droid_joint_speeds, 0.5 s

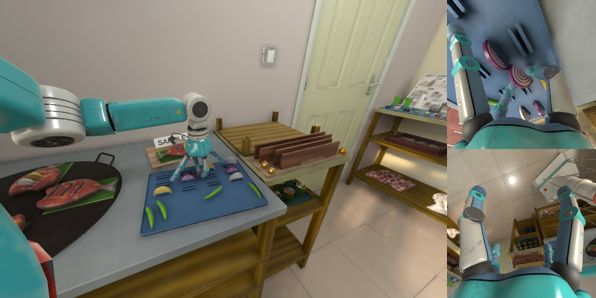R joints 89 101 -56 123 122 -104 -42, 301 -379 424, 0 0 -100, 0 100 0, 126, tips 0 -73 123, 72 0 123, 0 72 123, -72 0 123. L joints 25 48 -27 88 -127 91 94, 442 404 19, 0 0 -100, 32 95 0, 18, tips 0 17 122, 92 0 112, 0 -14 122, -94 0 111. Torso joints 530. Base. Head 40 27. Camera 146 59 334, 68 57 -45, 64 -77 0

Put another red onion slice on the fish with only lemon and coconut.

[0.00, 0.00, 0.00, 0.00, 0.00, 0.00, 0.00, 0.00, 0.000, 0.000, 0.000, 0.000, 0.000, 0.000, 0.000, 0.000, 0.000, 0.000, 0.000, 0.000, 0.00, 0.00, 0.02, -0.01, 0.00, 0.02, 0.08, 0.81, 0.000, 0.000, 0.000, 0.005, 0.000, -0.005, 0.000, 0.000, 0.000, -0.005, 0.000, -0.003, 0.000, 0.000, 0.000, 0.000, 0.00, 0.00]
